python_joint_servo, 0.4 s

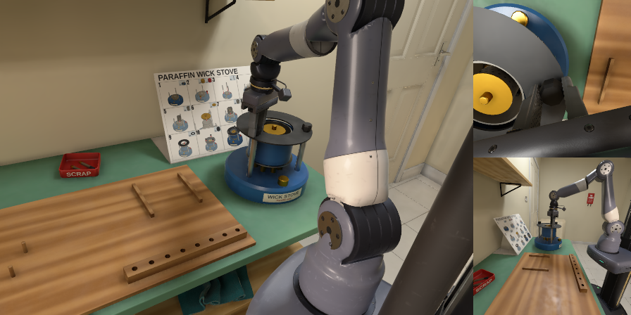R joints 30 27 85 0 68 147, 442 -217 215, 0 0 -100, -6 100 0, 28. Torso joints 497. Base. Camera -44 524 650, 51 -69 -51, -77 -64 10
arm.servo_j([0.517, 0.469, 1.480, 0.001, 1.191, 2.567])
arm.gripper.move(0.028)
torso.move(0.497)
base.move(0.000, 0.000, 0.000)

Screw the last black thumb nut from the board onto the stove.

arm.servo_j([0.516, 0.471, 1.482, 0.001, 1.188, 2.823])
arm.gripper.move(0.040)
